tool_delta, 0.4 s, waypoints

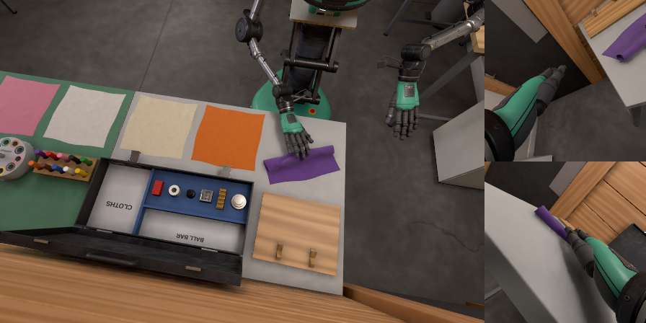R 227 918 413, 8 86 -51, 26 -51 -82, 29, tips 56 104 74, 27 144 97, 5 153 102, -18 145 97, -40 121 88. L 547 786 472, 1 100 -10, -2 10 99, 30, tips 56 -104 75, 27 -143 97, 4 -153 102, -18 -145 97, -40 -123 85. Base. Camera 1687, 1 94 35, 100 -1 0

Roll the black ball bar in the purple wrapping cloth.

R500498504500500500501t500500500i500500500m500500500r500499501l500502497 L500500500500500500501t500500500i500500500m500500500r500501501l500500500
